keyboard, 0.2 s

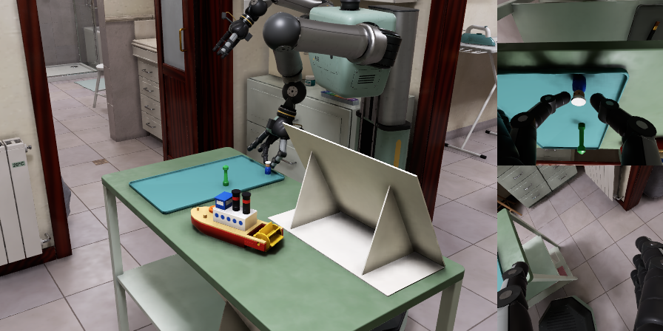R -109 352 2119, -64 73 -24, -14 20 97, 126, tips 0 -75 145, 23 74 147, 0 74 147, -23 74 147. L 71 605 1544, -32 93 -19, 49 -1 -87, 24, tips 0 22 145, 23 -103 129, 0 -19 147, -23 -98 133. Base. Camera 654, 0 37 93, 100 -1 0

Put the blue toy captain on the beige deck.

L> f5 w1 x12 thumb 0 1 -1 index 0 1 1 middle 0 0 -1
